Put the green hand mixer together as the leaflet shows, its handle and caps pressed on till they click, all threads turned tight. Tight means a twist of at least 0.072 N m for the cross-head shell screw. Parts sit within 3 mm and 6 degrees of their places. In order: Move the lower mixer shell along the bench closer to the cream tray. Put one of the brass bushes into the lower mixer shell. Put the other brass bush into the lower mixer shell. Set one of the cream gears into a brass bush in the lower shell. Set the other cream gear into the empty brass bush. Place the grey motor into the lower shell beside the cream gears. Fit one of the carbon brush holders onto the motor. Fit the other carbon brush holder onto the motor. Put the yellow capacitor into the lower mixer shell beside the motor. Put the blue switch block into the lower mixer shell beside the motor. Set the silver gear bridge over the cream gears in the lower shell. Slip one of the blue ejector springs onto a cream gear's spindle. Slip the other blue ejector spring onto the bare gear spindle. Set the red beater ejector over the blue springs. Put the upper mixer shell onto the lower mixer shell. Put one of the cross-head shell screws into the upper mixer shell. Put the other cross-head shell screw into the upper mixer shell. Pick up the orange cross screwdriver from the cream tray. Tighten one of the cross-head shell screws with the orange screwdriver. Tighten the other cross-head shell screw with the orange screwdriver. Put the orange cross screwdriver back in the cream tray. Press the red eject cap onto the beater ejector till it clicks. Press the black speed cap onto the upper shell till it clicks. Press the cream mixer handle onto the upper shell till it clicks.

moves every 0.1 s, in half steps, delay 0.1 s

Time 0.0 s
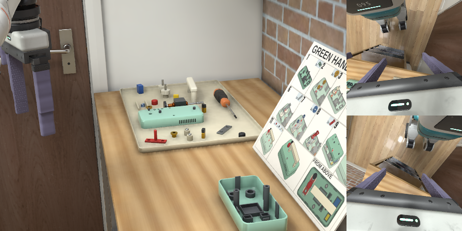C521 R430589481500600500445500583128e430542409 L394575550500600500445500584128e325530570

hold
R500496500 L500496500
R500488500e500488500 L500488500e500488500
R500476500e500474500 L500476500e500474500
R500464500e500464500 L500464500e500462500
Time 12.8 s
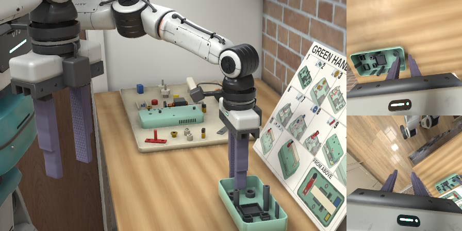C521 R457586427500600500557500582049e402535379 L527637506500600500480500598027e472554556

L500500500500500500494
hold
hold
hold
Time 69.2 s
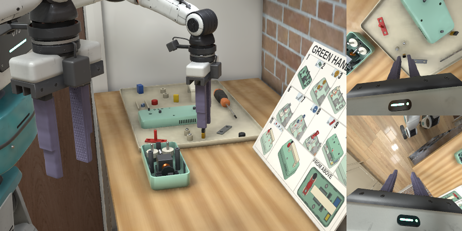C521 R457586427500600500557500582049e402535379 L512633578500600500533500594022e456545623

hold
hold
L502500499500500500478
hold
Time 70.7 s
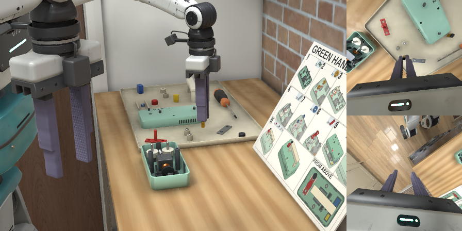C521 R457585427500600500557500582049e402535379 L512625578501600500532500595011e454541624

L478464431500542500500
L468484411500552500500e522484467
L465496399500558500500e529486455
L463500396498560501500e533492449
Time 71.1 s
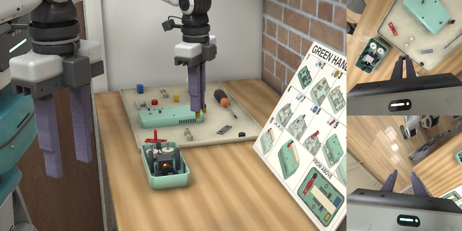C521 R457586427500600500557500582049e402535379 L507616565500600500556499583011e457537620

L463500396498560501500
L463500396498558501500
L464502398500558500500
L470510410500554500500e528502438
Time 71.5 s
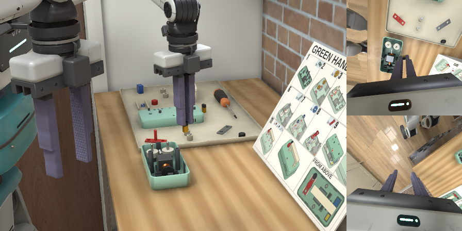C521 R457585427500600500557500582049e402535379 L499616542500600500587500550011e464536607

L476522427498546501500e522506445
L484540454498526501500
L492554479
L497556495
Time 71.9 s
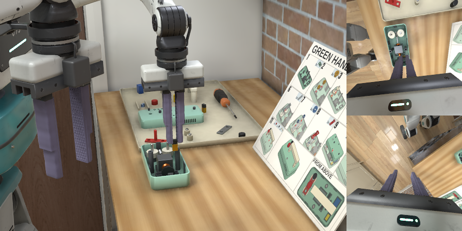C521 R457586427500600500557500582049e402535379 L494621526500600501598500519011e470538595

L500546500
L500526500
L500508500500502500500
L500500500
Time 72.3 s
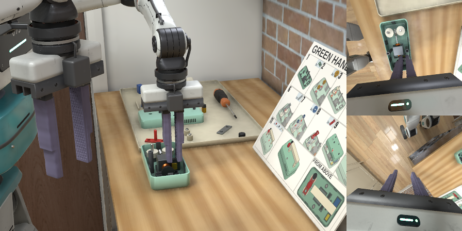C521 R457586427500600500557500582049e402535379 L493631525500600500598500519011e471543594

L500500500
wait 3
L500502500
hold
L502506499
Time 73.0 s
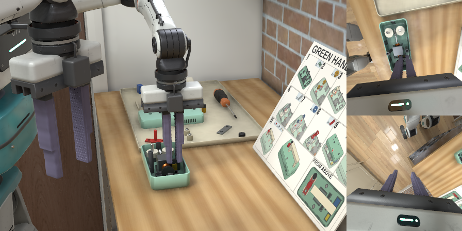C521 R457586427500600500557500582049e402535379 L493631525500600500598500518011e471543594

L502508499
L500508500
L498508501
L498508501
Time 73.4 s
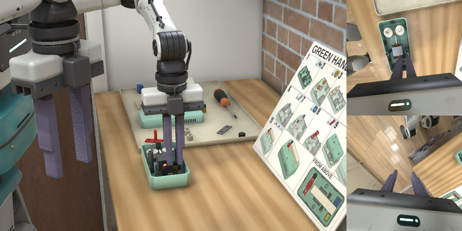C521 R457586427500600500557500582049e402535379 L493633525500600500598500518011e471544594

hold
L500500500
hold
hold
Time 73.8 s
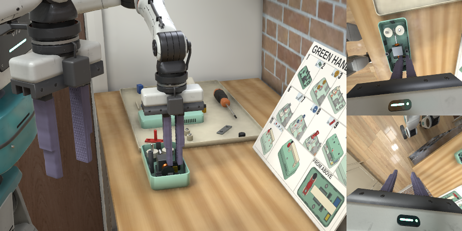C521 R457586427500600500557500582049e402535379 L493633525500600500598500518011e471544594

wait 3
L498500501
hold
hold
L498502501
hold
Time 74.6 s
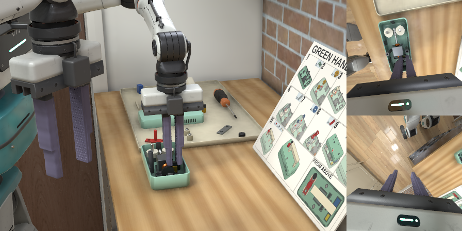C521 R457586427500600500557500582049e402535379 L493633525500600500598500518011e471544594

L499502498
L501500497
L502500499
L503500501
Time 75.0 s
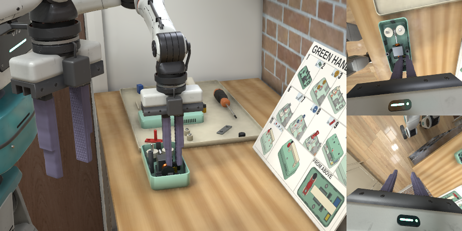C521 R457586427500600500557500582049e402535379 L493633525500600500598500518011e471544594

hold
L501502502
L500504500
L500504500
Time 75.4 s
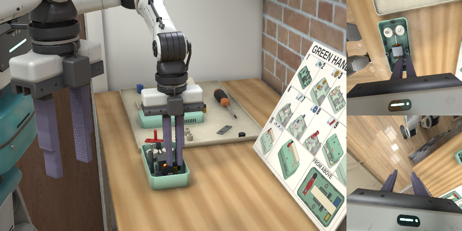C521 R457586427500600500557500582049e402535379 L493633525500600500598500518011e471545594

hold
hold
L500502500499500498510
L500502500499500498505
hold
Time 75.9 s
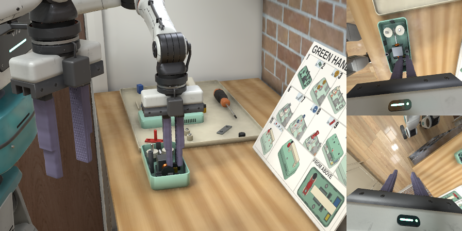C521 R457586427500600500557500582049e402535379 L493634525500600500598500518011e471545594

hold
hold
hold
hold
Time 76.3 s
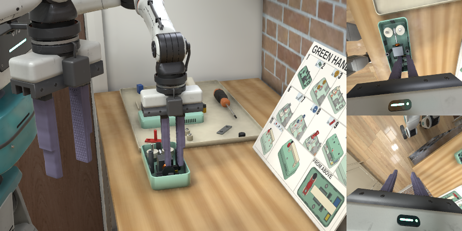C521 R457586427500600500557500582049e402535379 L493633525500600500598500518016e471545594

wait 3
L501474502
L501448506
L505442529500510500500
L511452559500520500500
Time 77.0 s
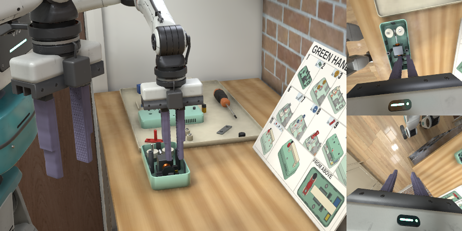C521 R457586427500600500557500582049e402535379 L493628526500600500598500518016e470542595

L516472588500528500500e469488573
L518490607501534502503e461498581
L520500615501536502500e457506581
L521500617500536500500e453508576
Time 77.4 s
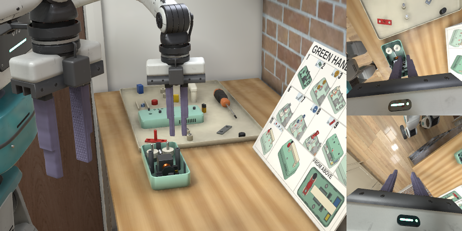C521 R457586427500600500557500582049e402535379 L496621543500600500600500498016e464540610

L521500617502538499500
L520502615502538499500
L522500614502538499500
L522500614502538499500
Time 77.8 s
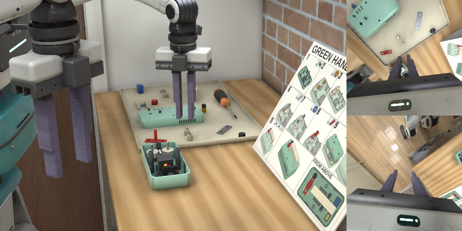C521 R457586427500600500557500582049e402535379 L501621569500600499596500470019e453543626

L520500615500536500500e457504539
L520500615503536501500
L522500614502538499503
L519502613502538499500
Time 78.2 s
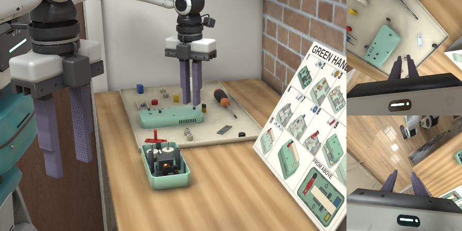C521 R457585427500600500557500582049e402535379 L506621594500600500584500445019e443545635

L517500609502536499500
L517502599502534499500
L513514569502524499500
L508524539502512499500
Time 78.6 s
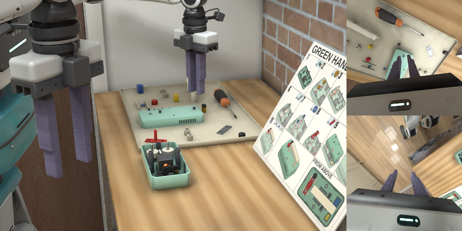C521 R457586427500600500557500582049e402535379 L510621618500600499566500425022e438548639

L505518515502506499500
L502506504
L500502500500500500500
hold
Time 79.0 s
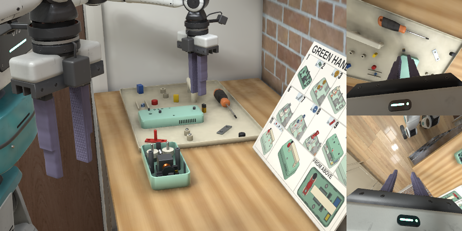C521 R457586427500600500557500582049e402535379 L511625623500600500561500421022e438549640

hold
hold
hold
L512520507500502500500e514496491
L523542515e526504485
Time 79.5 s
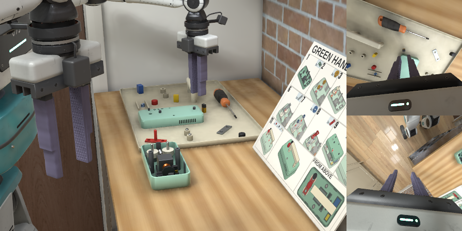C521 R457586427500600500557500582049e402535379 L511625623500600500561500421022e438549640

L520548515
L511542508
L504524505502502499500
hold
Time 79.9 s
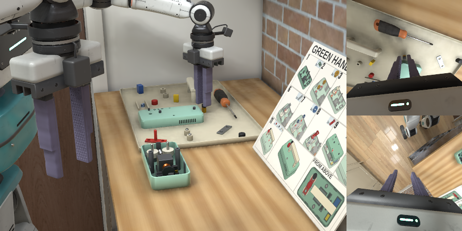C521 R457586427500600500557500582049e402534379 L514635626500600500561500420022e442551637

hold
L500500500500500500478
hold
hold
hold
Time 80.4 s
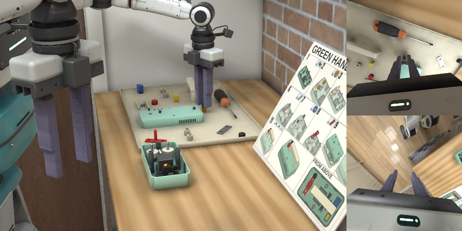C521 R457586427500600500557500582049e402534379 L515635626500600500560500420022e442551637

hold
hold
hold
hold
L500470500
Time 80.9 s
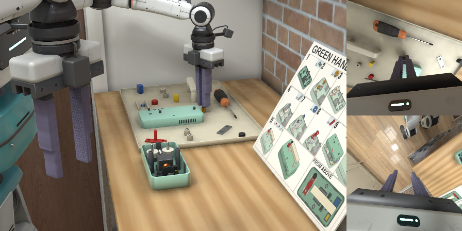C521 R457586427500600500557500582049e402534379 L515635626500600500560500420011e442551637

L499440498
L499420494
L496420482500496500500
L485442450500484500500
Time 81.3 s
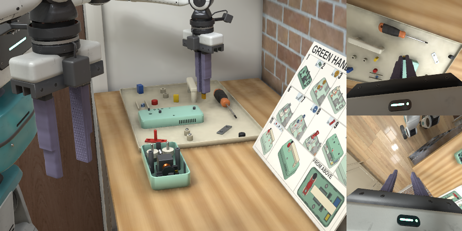C521 R457586427500600500557500582049e402534379 L515622625500600500560500420011e441548638

L473468413498470501500e499482498
L467488391499464503500e505484493
L466496383498464501500e513490489
L466500383498464501500e521488483
